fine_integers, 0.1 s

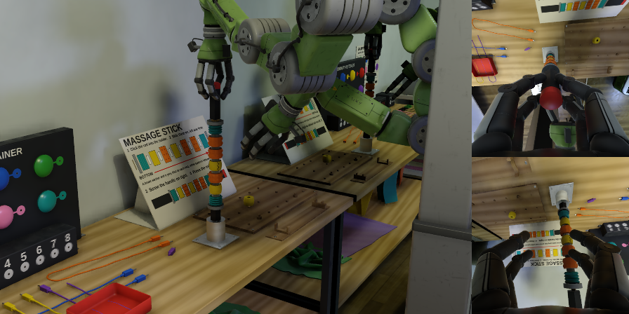R 412 -189 1008, 60 -14 -79, 23 97 0, 62, tips 18 -40 147, 18 39 147, -18 39 147, -18 -39 147. L 531 -163 1148, 0 0 -100, -20 -98 0, 12, tips 18 14 147, 18 -14 146, -18 -12 146, -18 12 146. Base. Camera -235 1155 1414, 45 -85 -28, -88 -47 0
41151,-18935,100813,2825,24610,-981,6234,1842,-3950,14661,1842,3884,14679,-1842,3884,14679,-1842,-3884,14678,53137,-16264,114800,31231,-3179,0,1220,1845,1403,14676,1842,-1417,14638,-1842,-1189,14637,-1842,1175,14632,0,0,0

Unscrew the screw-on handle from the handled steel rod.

41142,-18933,100819,2817,24603,-990,6287,1842,-3916,14665,1842,3920,14681,-1842,3920,14681,-1842,-3921,14681,53129,-16272,114759,31159,3886,3,1291,1843,1378,14662,1842,-1607,14641,-1842,-739,14640,-1842,1025,14632,-3,2,-1
